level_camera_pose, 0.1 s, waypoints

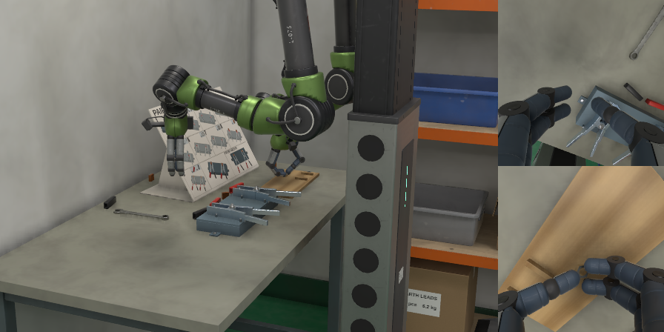R 116 715 2363, 5 100 3, -93 5 -37, 3, tips 0 -10 129, 12 12 131, -12 7 130. L -181 561 1916, 0 100 0, 0 0 100, 22, tips 0 21 146, 12 -19 147, -12 -19 146. Base. Camera 1549, 0 28 96, 100 0 0
R529679841505600503407505463003t500500500i500500500m500500500 L455640729500600500500500600022t500500500i500500500m500500500 B500500500

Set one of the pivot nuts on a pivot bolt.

R529678841505600503407505463001t500501500i500498499 Li500500499m500499500
